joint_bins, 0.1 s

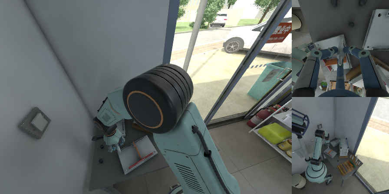R joints -36 26 110 -6 40 76, 359 271 133, -3 -2 -100, 82 -57 -1, 16, tips 0 -16 146, 14 8 146, -14 8 146. Torso joints 286. Base. Camera 52 183 747, 72 -24 -65, -31 -95 0

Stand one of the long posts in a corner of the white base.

128 128 128 128 128 128 52 128 127 128 129 129 128 127 129 128 128 128 128 128
